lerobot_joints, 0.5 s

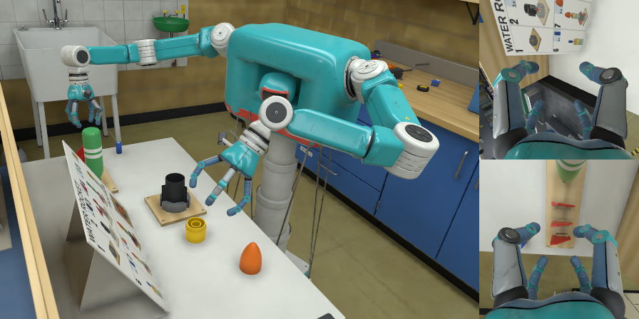R joints 38 65 -25 77 81 -93 67, 489 -482 940, 5 18 -98, 55 -83 -12, 68, tips 0 -45 123, 37 0 124, 0 37 124, -37 0 124. L joints 62 57 -49 105 -124 71 -90, 583 228 1049, 62 -16 -77, -70 -55 -45, 82, tips 0 48 123, 47 0 123, 0 -48 123, -47 0 123. Torso joints 484. Base. Camera 1067 690 1512, -67 -56 -48, -67 74 9
{"right_j1.pos": 38.2, "right_j2.pos": 65.2, "right_j3.pos": -25.2, "right_j4.pos": 77.3, "right_j5.pos": 80.5, "right_j6.pos": -92.6, "right_j7.pos": 67.5, "right_grip.pos": 54, "right_thumb_x.pos": 0.0, "right_thumb_y.pos": -45.3, "right_thumb_z.pos": 123.3, "right_index_x.pos": 36.6, "right_index_y.pos": 0.0, "right_index_z.pos": 123.5, "right_middle_x.pos": 0.0, "right_middle_y.pos": 36.6, "right_middle_z.pos": 123.5, "right_ring_x.pos": -36.6, "right_ring_y.pos": 0.0, "right_ring_z.pos": 123.5, "left_j1.pos": 61.8, "left_j2.pos": 56.9, "left_j3.pos": -49.4, "left_j4.pos": 105.3, "left_j5.pos": -124.3, "left_j6.pos": 71.5, "left_j7.pos": -90.1, "left_grip.pos": 65, "left_thumb_x.pos": 0.0, "left_thumb_y.pos": 47.6, "left_thumb_z.pos": 123.1, "left_index_x.pos": 47.2, "left_index_y.pos": 0.0, "left_index_z.pos": 122.9, "left_middle_x.pos": 0.0, "left_middle_y.pos": -47.5, "left_middle_z.pos": 122.8, "left_ring_x.pos": -47.2, "left_ring_y.pos": 0.0, "left_ring_z.pos": 123.0, "t1.pos": 484.2, "forward.pos": 0.0, "left.pos": 0.0, "turn_left.pos": 0.0}

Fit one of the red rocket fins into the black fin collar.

{"right_j1.pos": 40.2, "right_j2.pos": 62.3, "right_j3.pos": -31.7, "right_j4.pos": 71.0, "right_j5.pos": 70.0, "right_j6.pos": -90.6, "right_j7.pos": 68.9, "right_grip.pos": 26, "right_thumb_x.pos": 0.0, "right_thumb_y.pos": -22.3, "right_thumb_z.pos": 123.4, "right_index_x.pos": 21.0, "right_index_y.pos": 0.0, "right_index_z.pos": 123.7, "right_middle_x.pos": 0.0, "right_middle_y.pos": 21.0, "right_middle_z.pos": 123.7, "right_ring_x.pos": -21.0, "right_ring_y.pos": 0.0, "right_ring_z.pos": 123.7, "left_j1.pos": 61.8, "left_j2.pos": 56.9, "left_j3.pos": -49.4, "left_j4.pos": 105.2, "left_j5.pos": -124.3, "left_j6.pos": 71.5, "left_j7.pos": -90.2, "left_grip.pos": 65, "left_thumb_x.pos": 0.0, "left_thumb_y.pos": 47.5, "left_thumb_z.pos": 123.1, "left_index_x.pos": 47.8, "left_index_y.pos": 0.0, "left_index_z.pos": 122.9, "left_middle_x.pos": 0.0, "left_middle_y.pos": -47.9, "left_middle_z.pos": 122.8, "left_ring_x.pos": -47.5, "left_ring_y.pos": 0.0, "left_ring_z.pos": 123.0, "t1.pos": 484.2, "forward.pos": -0.1, "left.pos": 0.0, "turn_left.pos": 0.0}
